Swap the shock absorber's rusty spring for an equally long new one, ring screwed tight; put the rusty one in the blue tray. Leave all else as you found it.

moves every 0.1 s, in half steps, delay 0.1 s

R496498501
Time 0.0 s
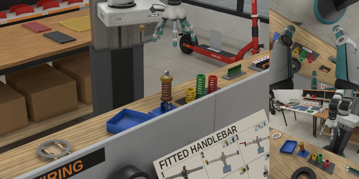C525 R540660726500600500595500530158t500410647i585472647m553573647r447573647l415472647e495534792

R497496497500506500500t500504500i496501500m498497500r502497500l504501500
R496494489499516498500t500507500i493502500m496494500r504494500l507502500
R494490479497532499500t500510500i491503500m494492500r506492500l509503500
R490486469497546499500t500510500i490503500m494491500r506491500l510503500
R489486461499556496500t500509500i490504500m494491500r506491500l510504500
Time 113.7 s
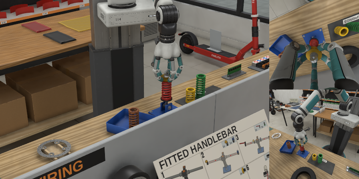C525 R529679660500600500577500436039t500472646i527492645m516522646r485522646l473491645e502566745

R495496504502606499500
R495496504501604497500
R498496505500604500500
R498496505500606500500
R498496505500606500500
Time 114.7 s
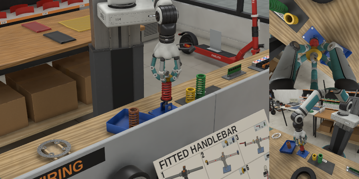C525 R528680660500600500410500457039t500472646i527492645m516521646r485522646l473491645e502566745

R500496504500604500500
R500496504500606500500
R499496503500606500500
R499496503499584498500
R499496503499542498500
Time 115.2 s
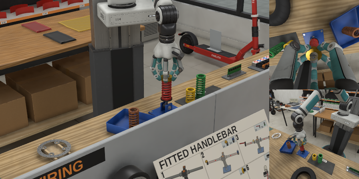C525 R528680660500600500414500550039t500472646i527492645m516521646r485522646l473491645e502566745

R499496503500512500500
hold
hold
Rt500514494i481504491m488484490r510483490l518507491
R499496503500498500500t500501499i498500499m499498499r501498499l502501499
R499496503500496500500t500499500i501500500m500501500r500501500l499500500
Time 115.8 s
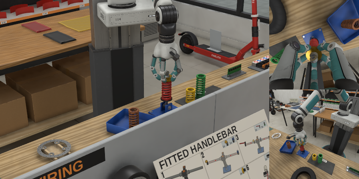C525 R528680660500600500419500559039t500471646i527492646m516522646r485522646l473491646e502566745

R499496503500494500500
R499496503500492500500t500500499m500500499r500500499
R499498503500482500500t500499500i500499500l499500500
R498498501500450500500t500496500i503498500m502502500r498503500l496499500
R498498501500416500500t500493500i505497500m505506500r495506500l494498500
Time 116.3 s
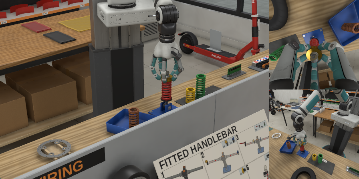C525 R528679660500600500409500541045t500468646i531491646m517525646r483524646l470490646e502566745

R498498501499400498500t500495500i505497500m506507500l495499500
R499498503499396498500i503498500m504505500
R496498501500396500500m501502500
R496498501500396500500t500500501r499500501
R496498501500396500500
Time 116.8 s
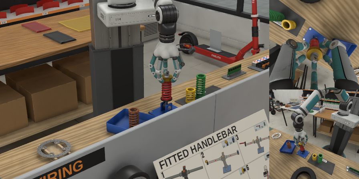C525 R528679660500600500410500457058t500463646i535488646m522530646r479530646l466489646e502566745

R498498501500398500500m500499500
R499498503500398500500m500499500
R499498503500396500500l500500501
R496498501500396500500
R496498501500396500500
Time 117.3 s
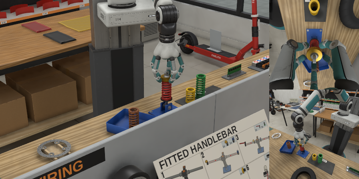C525 R528679660500600500486500401058t500463647i535488646m522530646r478529647l465489646e502566745

R498498501500396500500
R499498503500398500500
R499498503500398500500
R496498501499396498500
R496498501499396498500
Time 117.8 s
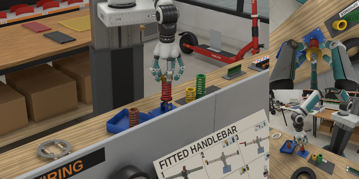C525 R528679660500600500575500434057t500463647i535488646m522529646r478529647l465489647e502566745

R496498501500398500500
R498496501498398501500
R499498503498396501500
R499498503500396500500
R498498501500396500500
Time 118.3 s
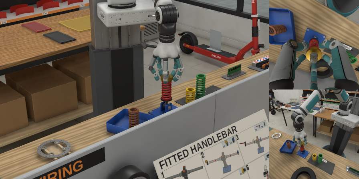C525 R528679660500600500597500525057t500463647i535488646m522529646r478529647l465489647e502566745

R498498501500398500500
R496498501500398500500
R496498501500396500500
R497498503500396500500
R499498503499398498500
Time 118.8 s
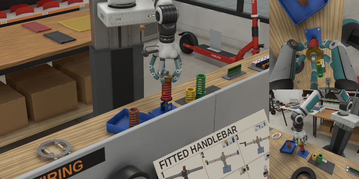C525 R528679660500600500533500595057t500463647i535488646m522529646r478529647l465489647e502566745

R498498501499428498500
R496498501500470500500
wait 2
Rt500501500r501499500l502500500
Rt500505500i497501501m498497501r503496500l505501500
Rt500506500r504496500l506502500
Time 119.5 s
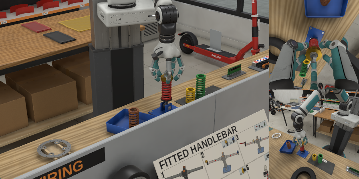C525 R528679660500600500491500600057t500463647i535488646m522529646r478529647l466489647e502566745

Rt500506500i496502500m497496500r504496500l506502500
Rt500506500i495502500m496495500r504495500l506502500
Rt500503500i494502500m496495500r503495500l503501500
Rt500500499m496496500r503495500l501500499
Ri495502500m498498500r501499500
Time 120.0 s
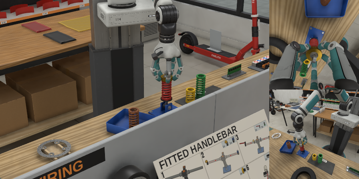C525 R528679660500600500491500600044t500470647i529490647m518524647r483524647l471491648e502566745

Rt500509497i491503496m494492496r506491495l512504495
R498498501t500519492i479508488m487482488r514481487l525509487
Rt500527486i468511479m480472479r521472478l536512478
R498496501500532500500t500527486i467511478m480471478r521471477l536511477
R499496503500574500500
R497496503498598501500l535508478
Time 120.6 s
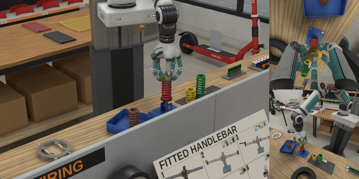C525 R528680660500600501509499600039t500472646i526491646m516522646r485522646l473493646e502566745

R497496503500604500500m479472478
R496496501500606500500
R496496501500606500500
R497496503500604500500
R497496503500604500500
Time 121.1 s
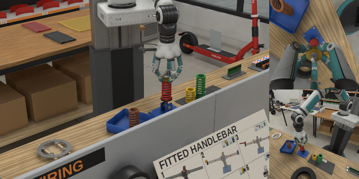C525 R529680660500600500583500556039t500472646i526491646m516522646r485522646l473493646e502566745

R497496503500606500500
R497496503500606500500i468512479r519470478l535507478
R497496503499604498500
R497496503501604497500
R497496503502606499500
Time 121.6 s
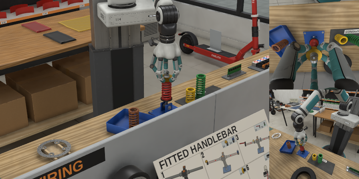C525 R528680660500600499592500462039t500472646i526491646m516522646r484522646l473492646e502566745

R497496503500606500500
R497496503500604500500
R497496503502604499500
R497496503502606499500
R497496503500606500500
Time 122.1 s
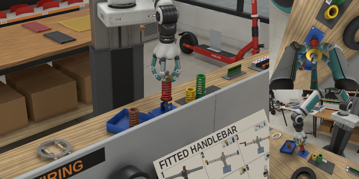C525 R528680660500600500518500402039t500472646i526491646m516523646r484522646l473492646e502566745

R498496505500606500500
R498496505499604498500
R497496503499604498500
R497496503500606500500
R499496503500606500500
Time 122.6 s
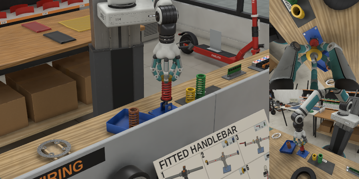C525 R528680660500600500427500432039t500472646i527491646m516522646r485522646l473492646e502566745

R499496503500604500500
R499496503500604500500
R499496503500606500500
R499496503499606498500t500525486i468512478m481471478r519470477l535506478
R499496503499584498500
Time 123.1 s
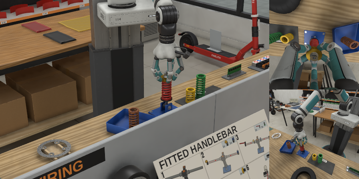C525 R528680660500600500403500524039t500472646i527491646m516522646r485522646l473492646e502566745

R499496503500544500500
hold
hold
R499496503500498500500t500521490i473510484m484476484r516475483l529506484
R499496503500496500500t500508497i489504495m493490495r506490495l512502495
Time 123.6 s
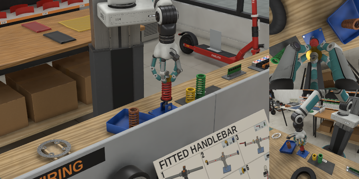C525 R528680660500600500420500560039t500472646i527491646m516522646r484522646l473492646e502566745

Rt500499500i500500501m500500501r501500500l500500501
R499496503500496500500i501500500m501500500r500501500l499500500
R499498503500492500500m500500499
R499498503500482500500t500500499i500500499m500500499r500500499l500500499
R498498501500448500500t500498499i501499499m501501499r499501499l498499499
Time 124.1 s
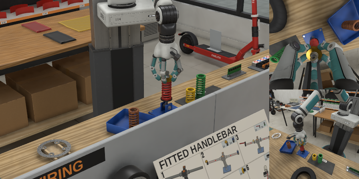C525 R528680660500600500417500556044t500470647i529491647m517524647r483524647l471491647e502566745

R498498501500414500500t500494499i505498499m504505499r495506499l493498499
R496498501500400500500t500492500i506497500m505505500r494507500l494498500
R497498503499398498500t500495500i505498500r495507500
R497498503499396498500t500499500m502502500r498503500
R498498501500396500500t500501500r501500500
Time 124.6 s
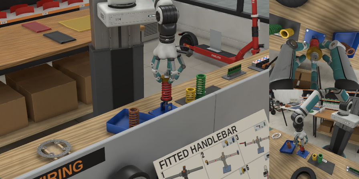C525 R528680660500600500401500485058t500462646i534489646m521529647r478530646l466489646e502566745

R498498501500396500500r501499500
R498498501500396500500
R496498501500398500500
R496498501500398500500
R496498501500396500500
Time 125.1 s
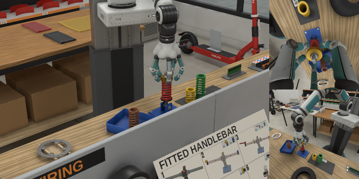C525 R528680660500600500458500409058t500463646i535488646m522530646r478530646l466489647e502566745

R499498503499396498500
R499498503499398498500
R498498501500398500500
R496498501498396501500
R498498501498396501500
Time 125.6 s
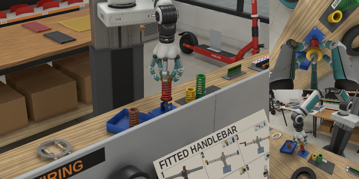C525 R528680660500600500552500414058t500463646i535488646m522530646r478530646l466489647e502566745

R498496501500396500500
R499498503500396500500
R497498503500398500500
R496498501500398500500
R498498501500396500500
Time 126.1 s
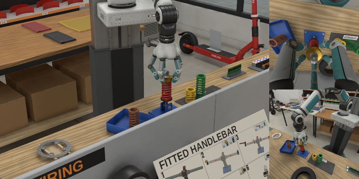C525 R528680660500600500600500496058t500463646i535488646m522530646r478530646l466489647e502566745

R498498501500396500500
R499498503500398500500
R497498503500398500500
R497498503500396500500
R498498501499396498500
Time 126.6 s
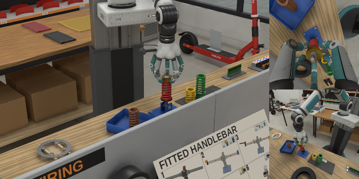C525 R528680660500600500559500581058t500463646i535488646m522530646r478530646l466489647e502566745

R498498501499398498500
R496498501498428501500
R496498501498470501500
hold
hold
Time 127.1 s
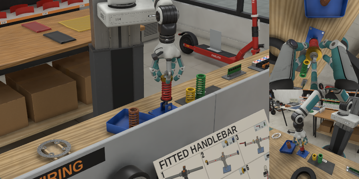C525 R528680660500600500491500600058t500463646i535488646m522530646r478530646l466489647e502566745

Rt500501500i498501500m499499500r501499500l502500500
Rt500504500i496502500m498497500r502496500l505501500
hold
Rt500504500i496501500m498497500r502496500l505501500
Rt500504500i496501500m498497500r503497500l505502500
Ri496501500m498497500r503497500l505502500
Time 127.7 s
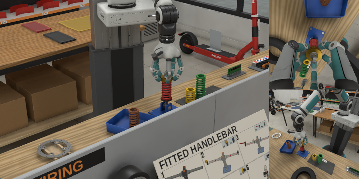C525 R528680660500600500491500600050t500467646i531490646m520527646r480526646l470490647e502566745

Rt500504500i496501500m498497500r503497500l500500499
Rt500499500i496501500m498497500r503496500l500500499
Ri500499500m497497500
Rt500502499i497501499m499498499r502498499l504501499
Rt500513495i484506492m491487493r510486492l518506493
R498498501t500522490i472510483m483477484r517477483l529510484
R498498501500512500500t500525486i467511478m480473479r521472478l534511478
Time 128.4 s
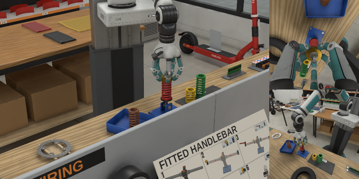C525 R528680660500600500491500600042t500470646i527491646m517523646r483523646l472491646e502566745

R499496503500552500500t500524487l533510479
R497496503500588500500i468511480l533509479
R497496503499602498500r519473480
R497496503499606498500
R497496503502606499500
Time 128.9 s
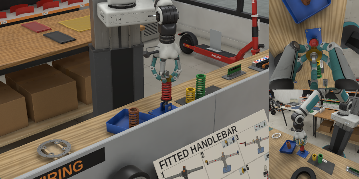C525 R528680660500600499545500589039t500472645i526491645m517522645r485522646l473493646e502566745

R497496503502604499500
R497496503500604500500m479475480r519473479l533508479
R497496503500606500500
R497496503502606499500
R497496503502606499500
